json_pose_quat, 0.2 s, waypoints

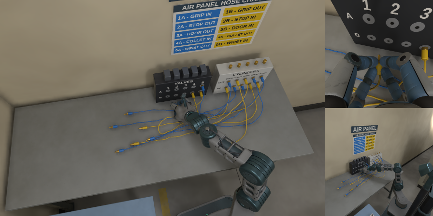R 707 49 77, 73 5 -68, -43 -74 -52, 14, tips 0 -15 157, 16 0 158, 0 18 158, -18 0 158. Base. Camera 176 332 1226, 43 -16 -89, -33 -94 1
{"arm": {"position": [0.707, 0.049, 0.077], "rotation": [0.165, -0.857, 0.324, -0.366], "gripper": 0.014, "thumb": [0.000, -0.015, 0.157], "index": [0.016, 0.000, 0.158], "middle": [0.000, 0.018, 0.158], "ring": [-0.018, 0.000, 0.158]}, "base": [0.000, 0.000, 0.000]}

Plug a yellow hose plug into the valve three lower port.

{"arm": {"position": [0.721, 0.007, 0.077], "rotation": [0.135, -0.831, 0.387, -0.377], "gripper": 0.000, "middle": [0.000, -0.004, 0.146], "ring": [0.003, 0.000, 0.147]}}
